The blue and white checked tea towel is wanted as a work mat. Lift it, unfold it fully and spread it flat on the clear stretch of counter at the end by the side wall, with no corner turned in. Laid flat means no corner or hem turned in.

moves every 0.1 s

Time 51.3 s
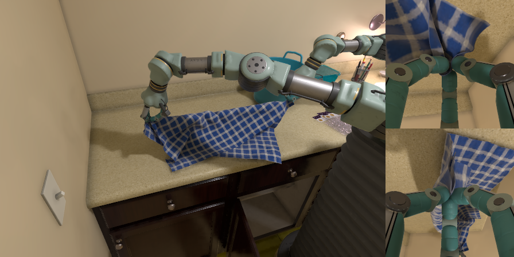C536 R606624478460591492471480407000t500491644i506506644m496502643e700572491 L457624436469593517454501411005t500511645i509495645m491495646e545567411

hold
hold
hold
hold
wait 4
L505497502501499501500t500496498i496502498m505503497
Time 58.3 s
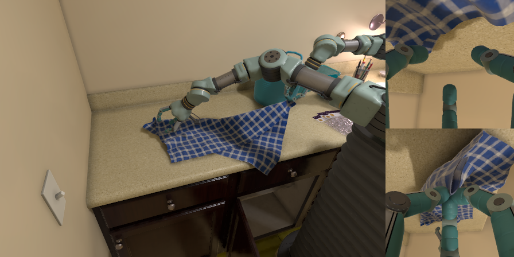C536 R606624478460591492471480407000t500491644i506506644m496502643e700572491 L470650460439578515523536410054t500535647i530483646m470483647e571575446

L514508458499478487500
L514508458499478487500
L514508458499478487500
L513507459499478487500
L513507460499479488500
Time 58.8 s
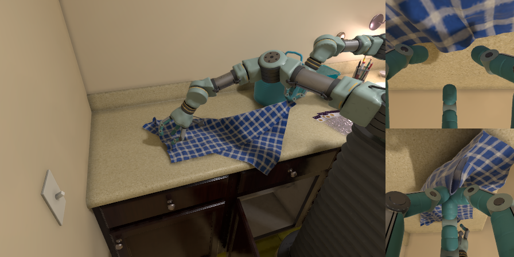C536 R606624478460591492471480407000t500491644i506506644m496502643e700572491 L475654444452587498554528421054t500535647i530483646m470483647e570576446

L512506464499481489500
L510506469499484490500
L508504475499487492500e490504490
L506503481499491494500
L505501488500494496500
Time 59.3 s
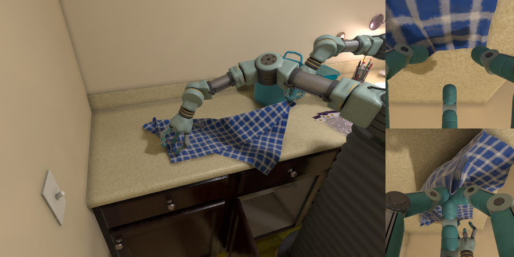C536 R606624478460591492471480407000t500491644i506506644m496502643e700572491 L478657433464592488571519432054t500535647i530483646m470483647e566577443

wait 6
L501498499
hold
hold
hold
L499502498500499501500
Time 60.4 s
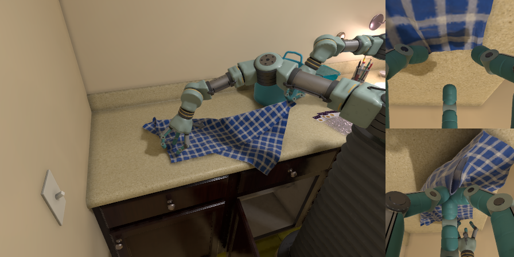C536 R606624478460591492471480407000t500491644i506506644m496502643e700572491 L478657432465593488573518434054t500535647i530483646m470483647e565577442

L498507496500498501500
L496514495500497500500
L496518494500497500500
L497519495
L499518496
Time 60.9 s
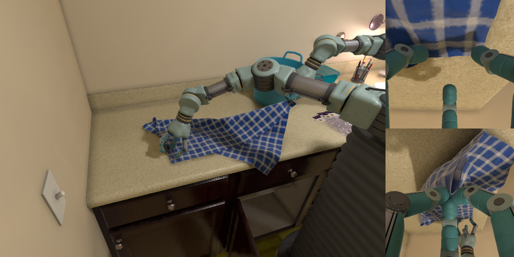C536 R606624478460591492471480407000t500491644i506506644m496502643e700572491 L476663431465593486575518436054t500535647i530483646m470483647e563583440

L501514498
L502509499
L502504499
hold
hold
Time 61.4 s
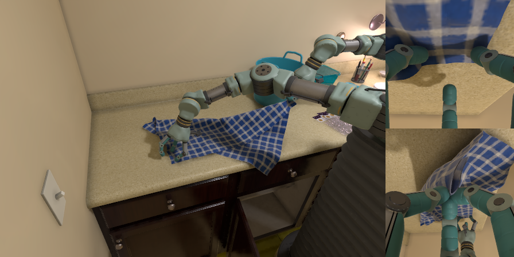C536 R606624478460591493471480407000t500491644i506506644m496502643e700572491 L476666430465593486575519436053t500534646i530482646m470483647e563586439

hold
L502502500t500499501i498501501m502501500
Lt500496499i495504499m507504498
L503502500t500491497i488507496m513508495
L503502501t500486496i484510494m518510493
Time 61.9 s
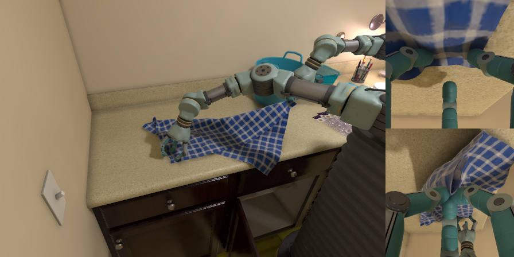C536 R606624478460591492471480407000t500491644i506506644m496502643e700572491 L476667431466593486575518436037t500528644i523487644m478487644e563586439

L503501501i486508495
L504499500t500492498i490506497m509505497
L504498499t500493499i493504498m506504499
L505498499t500498501i500501501m500500502
L504500499t500502502i504498503m496498504
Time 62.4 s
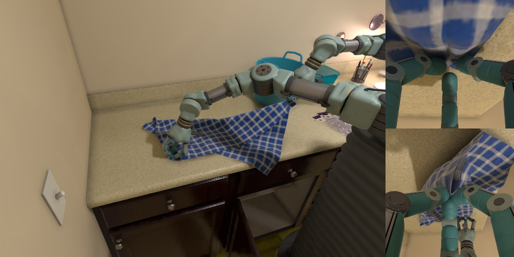C536 R606624478460591492471480407000t500491644i506506644m496502643e700572491 L477667431465593486575519436012t500517643i511493641m490494641e564586440

L504501500t500502502i504499503m496498503
L503502500t500500502i502500502m498499502
L504502500t500500501i499501500m501501500
L504503500t500499501i496503499m504502499
L503504500t500497500i494504498m506504498
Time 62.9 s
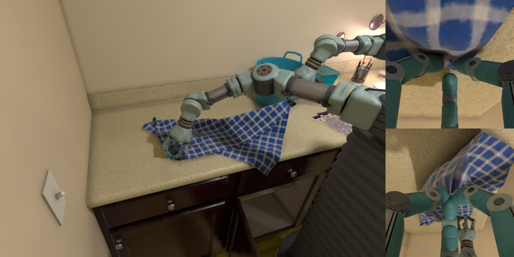C536 R606624478460591493471480406000t500491644i506506644m496502643e700572491 L478668431465593486575519436011t500513643i512493643m489494643e564586441

L503504501t500497500i493505497m507504497
L503503501t500496499i492505496m507504496
Lt500496499i492505496m508504496
L502502500
hold
Lt500498500m506504497
Lt500497500i494504497
L502502500m507504497
Li493504497
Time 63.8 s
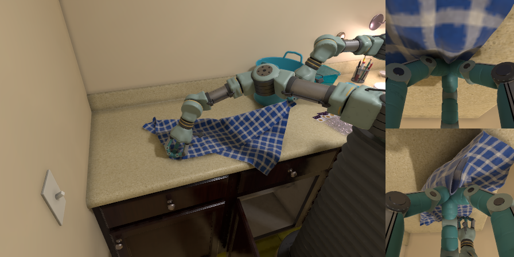C536 R606624478460591493471480407000t500491644i506506644m496502643e700572491 L478668431465593486575519436000t500508642i507496642m494497642e564587441

Lt500497499
Lt500496499i492505496m508505496
Lm508505495
hold
Lt500495499m509505495
L502501501i492505495
L502500501t500495498
L501496500i491506495
L501491500t500495498m510506494
L502481500
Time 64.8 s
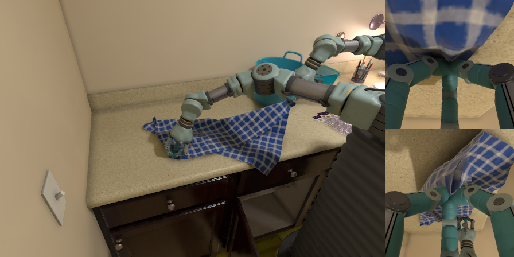C536 R606624478460591492471480407000t500491644i506506644m496502643e700572491 L478667432465593486575519436000t500507643i506497643m494497643e565586441

Re499502500 L502469499t500496498i493504496m508505495e501479501
L503458499t500496499i494503497m506504497
L503453498t500495498i492504496m508504496
L502458498t500501503i501499503m499499503
L501467498t500500502
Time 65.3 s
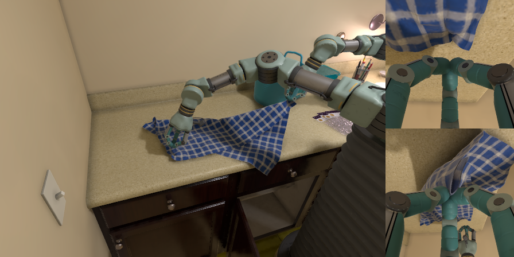C536 R606624478460591493471480407000t500491644i506506644m496502643e700572491 L479653432465593486575519436001t500509646i507496645m493496645e566575442

L501480499t500499502i500500502m501500502
L501489499t500496501i497502501m503502501
Lt500495500i496502500m504502500
Lt500498499i498501499m503502499
Lt500494497i494504496m507504496
Lt500494497i493504496
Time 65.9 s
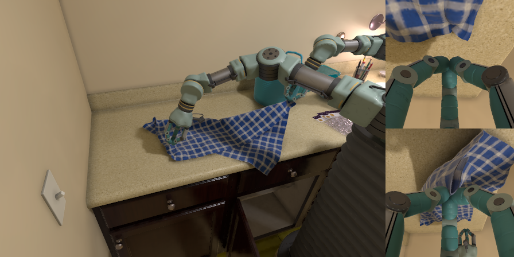C536 R606624478460591492471480407000t500491644i506506644m496502643e700572491 L478649431465593486575519436000t500507647i507496647m494496647e567572442

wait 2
Lt500501499i500500499m500501498
L501500499t500515500i513493500m486493500
L501501500t500525500i519489499m480489499
L501503500501500499500t500525500i525486500m475486500
L501504501t500519499
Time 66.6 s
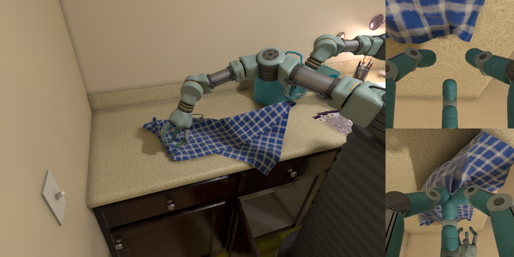C536 R606624478460591492471480407000t500491644i506506644m496502643e700572491 L478650432466593487575518436044t500531647i526485647m474485647e566573442

L500505501501500498500t500510499
L500505502m495497500
L499505502
L500506502501500499500
L500506502501500498500
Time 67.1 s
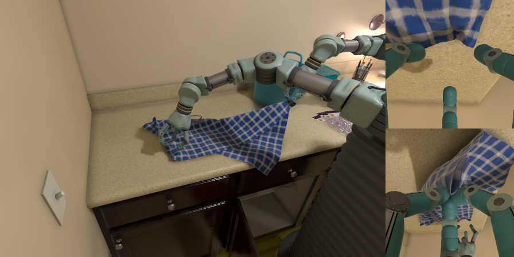C536 R606624478460591492471480407000t500491644i506506644m496502643e700572491 L477653433467594487575518437061t500538647i533481647m467481647e565575441

L500506502
L500506502
L500506502501500499500
L500506501501500498500
L500505501
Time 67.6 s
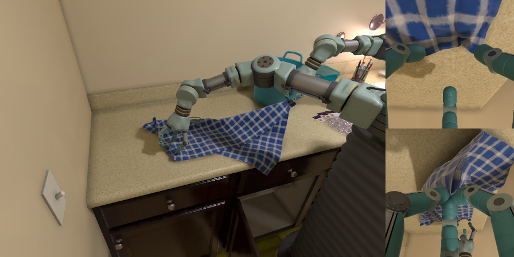C536 R606624478460591492471480407000t500491644i506506644m496502643e700572491 L477656434470595488576516437061t500538647i533481647m467481647e563578439

L500504501
L500503501
L501502501
L501501500500500499500
hold
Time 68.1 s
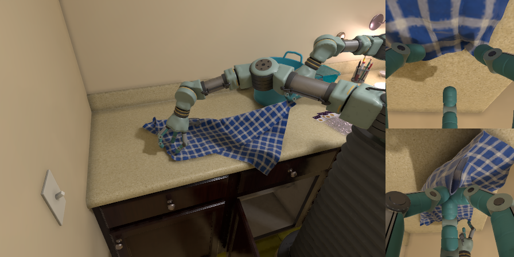C536 R606624478460591492471480407000t500491644i506506644m496502643e700572491 L476658435471595488576515437061t500538647i533481647m467481647e561580438

hold
hold
hold
L502500499
L502503498
L502508497501499501500
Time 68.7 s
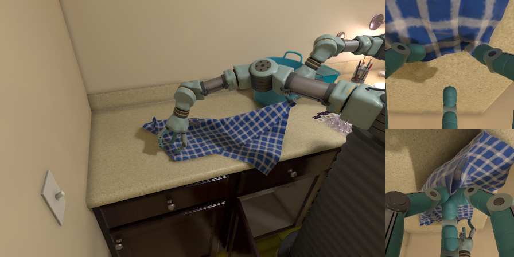C536 R606624478460591492471480407000t500491644i506506644m496502643e700572491 L476659435471595488576515437061t500538647i533481647m467481647e561581437

L502512497
L502515496
L502516496500499500500
L502514496
L502510497500499500500
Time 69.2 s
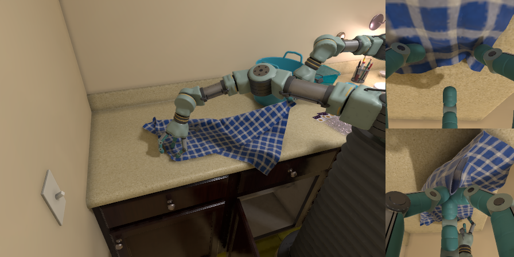C536 R606624478460591492471480407000t500491644i506506644m496502643e700572491 L476665434471595488577516438061t500538647i533481647m467481647e560585437

hold
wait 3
Lt500501500
hold
hold
Lt500500501i499501500m502501500
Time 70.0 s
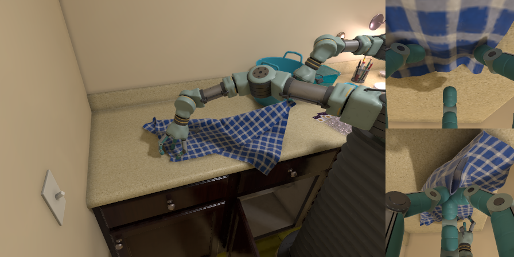C536 R606624478460591492471480407000t500491644i506506644m496502643e700572491 L476666434471595488577516438060t500538646i533481646m467481647e560586436

L503499499t500496500i495503499m506503499
L504499499t500493498i490506497m510506497
Lt500490498i488507497m512507497
L504499500t500491498i490506497m510506497
L504499500t500493499i493504499m507504498
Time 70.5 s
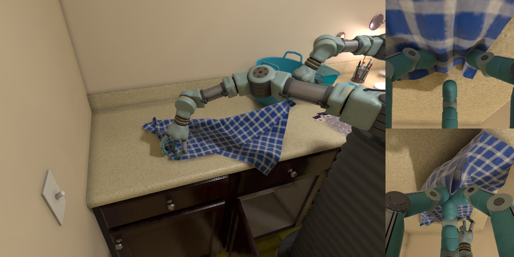C536 R606624478460591492471480407000t500491644i506506644m496502643e700572491 L477667434471595488577515438034t500527644i521488643m479488644e560586437

Lt500494499i494503499m506503499
L504499500t500500502i502499503m498499503
L504499499t500501503
L504499499t500502502i502499502m498499502
Lt500497499i495503498m505503498
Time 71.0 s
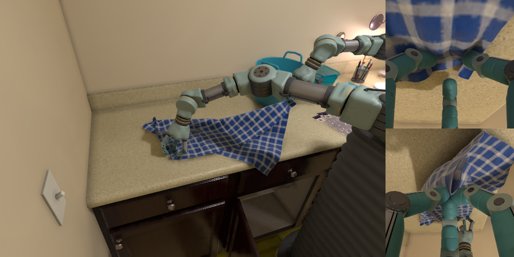C536 R606624478460591493471480407000t500491644i506506644m496502643e700572491 L477667434471595488577516438032t500524646i521488646m479488646e561586437

Lt500494498i490506496m510506496
Lt500496499i494504498m506504498
Lt500499500i499501500m501501500
L502498499i502499502m498499502
Lt500501501
Lt500501501i502499502m498499501
Lm499499501
hold
L502499499t500502501i501499501m499499501
L502500499i502499501m498499501
L503501499i503499501m497498501
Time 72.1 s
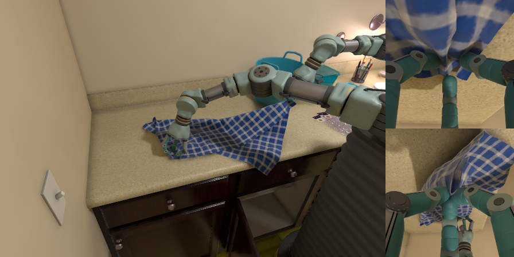C536 R606624478460591492471480407000t500491644i506506644m496502643e700572491 L478667434471595488577516438024t500521645i517490646m483490646e561586438

Lt500501502i501500501m499500501
L503502499t500501501i499501500m502501500
L504503500t500498499i494504497m507504497
Lt500494497i489507495m512507494
L504503501
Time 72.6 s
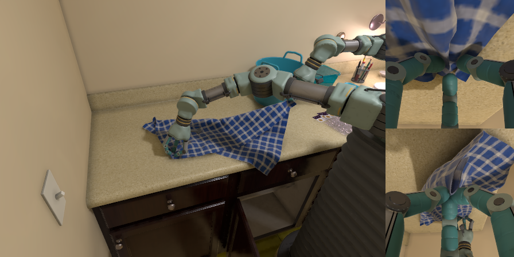C536 R606624478460591493471480407000t500491644i506506644m496502643e700572491 L478668434471595488577515438011t500516643i511494643m489494643e561587438

Lm507504497
L503501500t500498500
hold
L503500500
Lt500498500m504502499
Li497503499
hold
L502501500t500498500i496503498
Lt500497500m504503498
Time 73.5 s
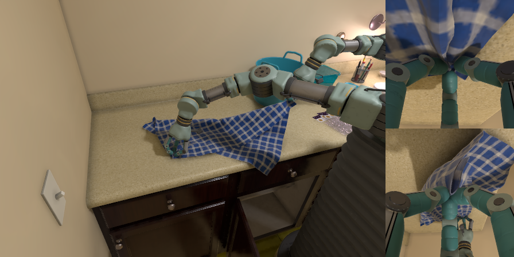C536 R606624478460591493471480407000t500491644i506506644m496502643e700572491 L479668434471595488577516438006t500514644i508494643m491495643e562587438

Li495503498
Lm505503498
Lt500497499i495504498
hold
L502501500t500496499m506503497
L502500500
L502498500
L502494500i494504497m506504497
L502488500
Re500501500 L502478499t500497499i496504498m505503498e500485500
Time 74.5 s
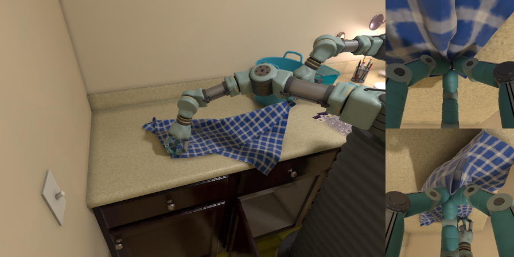C536 R606624478460591492471480407000t500491644i506506644m496502643e700572491 L479666435471595488577515438003t500512644i508496643m492497644e562586439

L502467499t500499500i499501500m502500500
L502457499t500501501m501499501
L502453499m501499500
L502459498m502500499
L502469498t500498500i497501499m503501499
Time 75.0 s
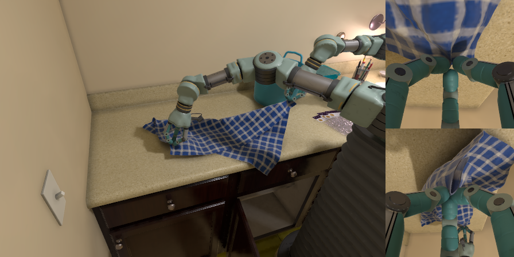C536 R606624478460591493471480407000t500491644i506506644m496502643e700572491 L479651435471595488577516438004t500512645i508496644m492497644e564575440

Lt500499502i499500502m501499502
Lt500498501
Lt500498502m502500502
L502497499t500496500i496502500m504502500
Lt500496500m505502500
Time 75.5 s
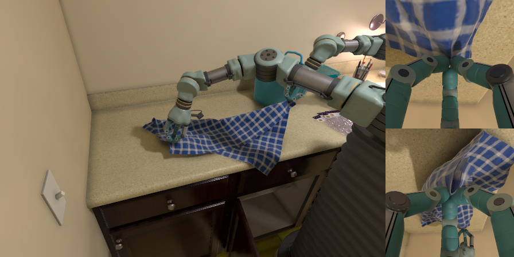C536 R606624478460591492471480407000t500491644i506506644m496502643e700572491 L479649434471595488577516438002t500509647i508496647m493496647e564572440

Lt500494500i495503500m506503500
Li494503499m506503499
Lt500494500i493503499m507503499
Lt500496498i495502497m506503497
Lt500492496i490505495m511507494
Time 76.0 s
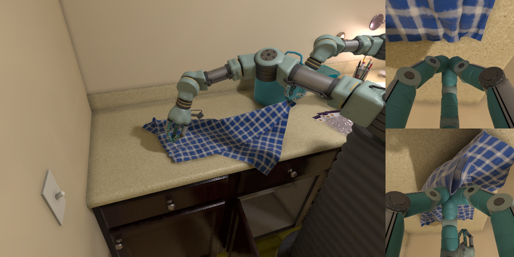C536 R606624478460591492471480407000t500491644i506506644m496502643e700572491 L479649435471595488577516438000t500507648i507496649m494496650e564572440

Lt500488494i486508491m516510490
Lt500487493i483510490m518511489
Lt500498498i497502498m502502497
hold
Lt500498499
Lt500495498i494503496m506504496
Lt500494498i493504496m507504496
hold
hold
Lt500496498i494504497m506504497
hold
hold
hold
Li495503497m505504497
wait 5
Lt500497498
Lm505503497
Lt500496498i494503497
Lm506504496
Lt500495497i493503496
hold
Li493504496
Lm507504496
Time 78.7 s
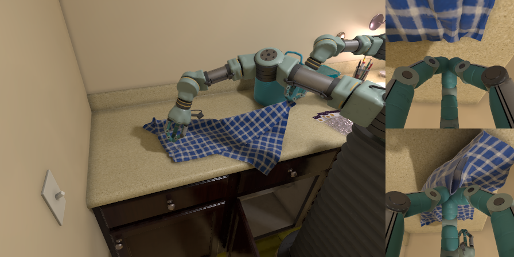C536 R606624478460591492471480407000t500491644i506506644m496502643e700572491 L479649435471595488577516438000t500506647i506496648m494496648e564572440

Lt500500499i497502498m503502498
L502499498t500516502i512493501m488493501
Lt500532501i527484500m474485500
L501501498t500533500i531482500m472484500
L501501499i526485498m474485498
L501502499t500514498
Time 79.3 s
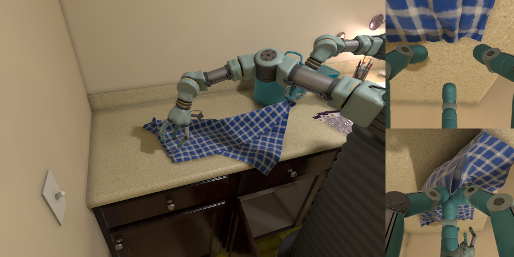C536 R606624478460591492471480407000t500491644i506506644m496502643e700572491 L479649434471595488577516438062t500540648i534480648m468481648e564573440

L501503498500500501500i507496499
L501504498i502499500m497499500
L500504498t500501500m499500500
L500504498
L500505498500500501500
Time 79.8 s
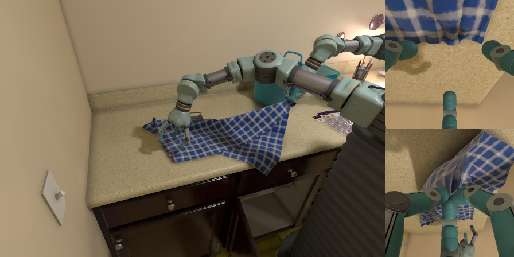C536 R606624478460591492471480407000t500491644i506506644m496502643e700572491 L478651434471595488577516438077t500547647i540476647m460477647e564575440

L500505498
L500505498
L500504498
L500504498500500501500
L501504498
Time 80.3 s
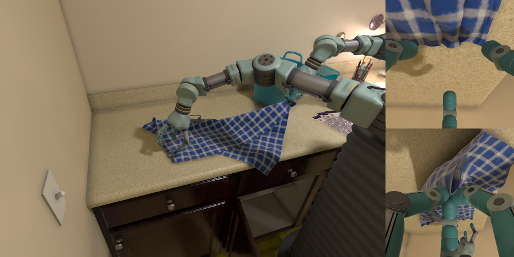C536 R606624478460591492471480407000t500491644i506506644m496502643e700572491 L477654434470595488577516438077t500547647i540476647m460477647e563577439

L501505498
L501505498
L500505498499500501500
L500504498
L500504498
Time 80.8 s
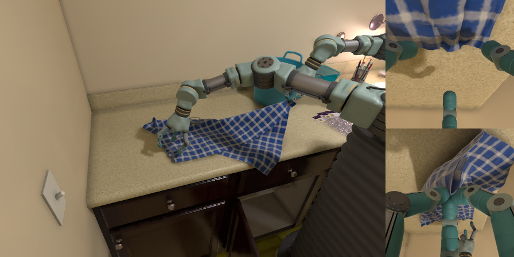C536 R606624478460591492471480407000t500491644i506506644m496502643e700572491 L477657433469594487577517438077t500547647i540476647m460477647e563579439

L501504498
L501504498
L501503498
hold
L501500498
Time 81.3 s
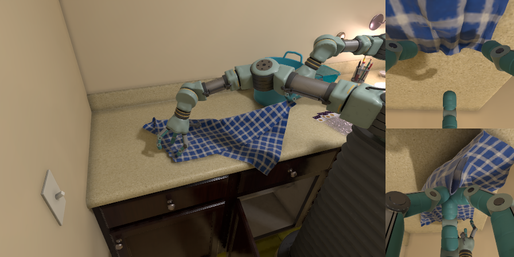C536 R606624478460591492471480407000t500491644i506506644m496502643e700572491 L476659433469594487577517438077t500547647i540476647m460477647e562581439

hold
L502499499
hold
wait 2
L501500499
L501503498
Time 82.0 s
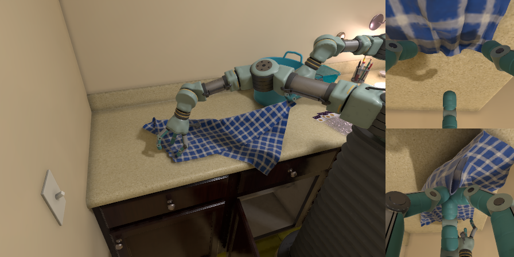C536 R606624478460591492471480407000t500491644i506506644m496502643e700572491 L476659433469594487577517438077t500547647i540476647m460477647e562581439

L500507498500499501500
L499511498
L498513498
L497514498500499500500
L498511498
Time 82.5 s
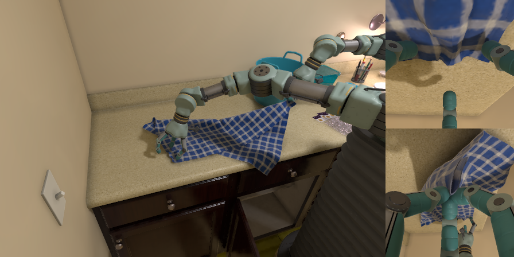C536 R606624478460591492471480407000t500491644i506506644m496502643e700572491 L475664433469594486577517439077t500547647i540476647m460477647e561586437

L499508498
hold
L502501498
L502501498
Li501500500
hold
